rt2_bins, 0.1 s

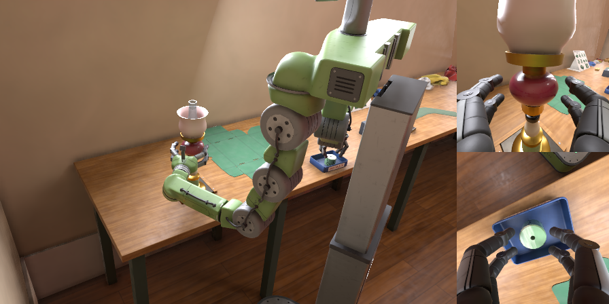R 157 -626 65, 0 0 -100, 75 66 0, 56, tips 19 -36 146, 18 35 147, -18 36 147, -18 -36 146. L 561 -55 214, 42 -91 0, -91 -42 1, 103, tips 19 61 147, 18 -58 147, -18 -59 147, -18 59 147. Base. Camera -195 954 972, 43 -74 -52, -85 -53 5

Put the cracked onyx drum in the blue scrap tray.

0 128 128 141 128 128 128 140 128 129 128 128 128 128 128 128 128 128 128 128 122 140 128 128 128 128 45 128 128 128 128 128 128 128 128 128 128 128 128 128 128 128
